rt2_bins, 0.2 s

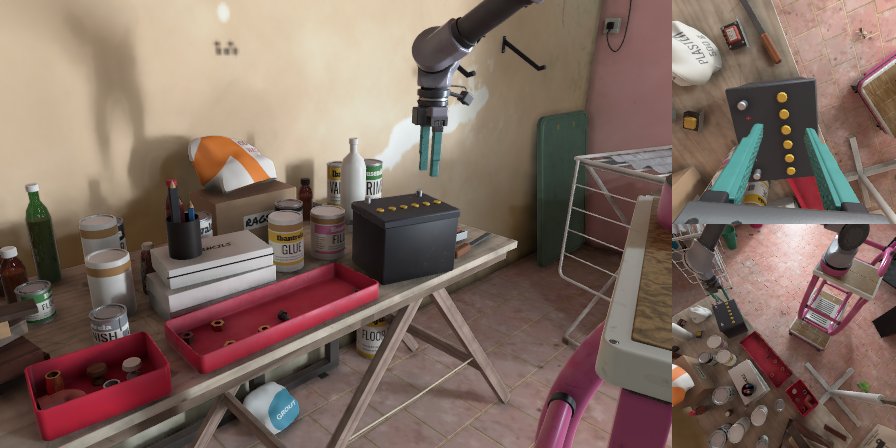R 746 -568 240, 0 1 -100, -71 70 0, 50. Camera 324 487 502, 50 -80 -34, -84 -54 0

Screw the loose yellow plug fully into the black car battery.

1 128 128 128 128 128 128 94
